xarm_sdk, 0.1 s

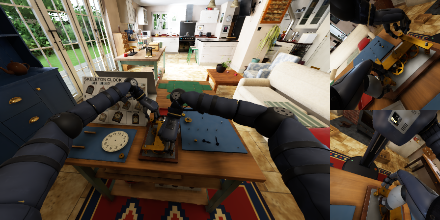R 439 -5 85, 0 0 -100, -94 34 0, 28, tips 16 26 124, 24 68 125, 7 68 126, -10 43 56, -22 42 51. L 615 115 84, 0 1 -100, 21 98 1, 17, tips 14 -31 124, 24 -64 125, 6 -63 124, -10 -41 64, -21 -39 58. Base. Camera 138 5 512, 80 5 -60, 6 -100 0
right.set_servo_cartesian([438.7, -5.5, 84.8, -179.9, -0.2, -109.6])
right.set_gripper_position(244)
right.move_thumb(16.1, 25.7, 124.3)
right.move_index(23.7, 68.3, 125.2)
right.move_middle(6.8, 68.1, 125.7)
right.move_ring(-10.2, 42.5, 56.2)
right.move_little(-21.8, 42.0, 51.3)
left.set_servo_cartesian([614.6, 115.1, 84.4, 179.6, -0.1, 168.1])
left.set_gripper_position(147)
left.move_thumb(14.4, -31.5, 123.6)
left.move_index(24.2, -63.6, 125.5)
left.move_middle(6.4, -62.6, 124.5)
left.move_ring(-9.8, -40.8, 63.8)
left.move_little(-21.1, -39.3, 57.6)
base.move(0.0, 0.0, 0.0)

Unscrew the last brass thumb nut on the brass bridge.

right.set_servo_cartesian([438.0, -5.4, 85.2, -179.9, -0.2, -133.1])
right.set_gripper_position(256)
right.move_thumb(15.2, 24.8, 124.3)
right.move_index(23.7, 68.9, 125.2)
right.move_middle(6.7, 68.5, 125.7)
right.move_ring(-10.2, 41.5, 60.2)
right.move_little(-20.8, 40.0, 56.3)
left.set_servo_cartesian([613.8, 116.1, 84.5, 179.5, 0.3, 192.6])
left.set_gripper_position(8)
left.move_thumb(16.6, -45.6, 118.8)
left.move_index(22.9, -54.0, 122.6)
left.move_middle(6.2, -56.9, 122.4)
left.move_ring(-9.8, -40.8, 60.8)
left.move_little(-20.1, -39.3, 54.6)
